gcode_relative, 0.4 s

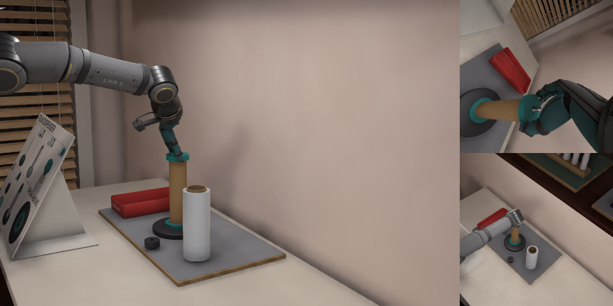R 655 -18 964, 36 -8 -93, 23 97 0, 48, tips 13 9 104, 18 70 105, 3 69 105. Base. Camera 148 -1105 1241, 50 84 -22, 86 -51 1

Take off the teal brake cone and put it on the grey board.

G91 G1 X-1.9 Y1.1 Z54.1 A0.0 B0.0 C0.0 S32.9
